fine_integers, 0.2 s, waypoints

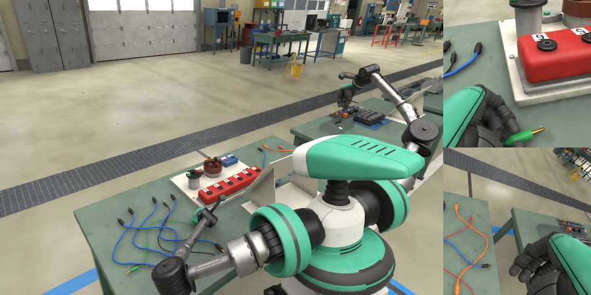R 519 -495 462, 1 0 -100, 92 -39 1, 27, tips 15 26 124, 21 68 126, 4 68 125, -12 69 122, -28 71 109. L 513 202 -2, 18 -49 -85, -94 -34 0, 2, tips 17 -33 107, 18 -56 109, 6 -43 74, -10 -40 66, -21 -39 59. Base. Camera -367 608 917, 78 -40 -48, -44 -90 4
51892,-49546,46153,26126,17384,168,2718,1513,2574,12394,2094,6792,12550,410,6792,12536,-1241,6926,12170,-2751,7092,10896,51283,20157,-211,22602,-15757,6333,185,1742,-3276,10660,1845,-5609,10859,623,-4312,7423,-1010,-4005,6619,-2083,-3899,5930,0,0,0

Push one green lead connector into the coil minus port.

51914,-49531,46154,26127,17383,165,2776,1519,2569,12391,2091,6811,12554,408,6817,12539,-1243,7001,12169,-2743,7077,10894,51285,20143,-331,22584,-15704,6361,0,1842,-3576,10560,1945,-5309,10659,623,-4312,7323,-1010,-4005,6519,-2134,-3910,5937,0,0,0
